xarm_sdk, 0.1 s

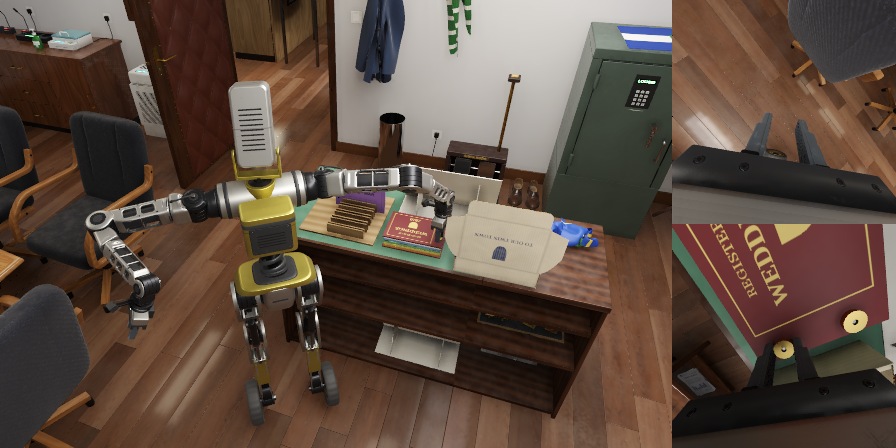R 24 -691 877, 0 0 -100, 69 -72 0, 25. L -210 485 971, 5 46 -89, 99 8 9, 33. Base. Camera -1320 79 2170, 75 -19 -63, -26 -97 -2
right.set_servo_cartesian([24.3, -691.1, 877.5, -179.8, 0.1, 43.9])
right.set_gripper_position(197)
left.set_servo_cartesian([-209.8, 484.9, 970.6, 174.0, -27.1, 97.2])
left.set_gripper_position(259)
base.move(0.0, 0.0, 0.0)

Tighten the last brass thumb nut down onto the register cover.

right.set_servo_cartesian([24.5, -691.1, 877.8, -179.8, 0.1, 44.0])
right.set_gripper_position(0)
left.set_servo_cartesian([-209.7, 484.8, 970.6, 174.0, -27.1, 97.2])
base.move(-0.1, 0.0, 0.0)
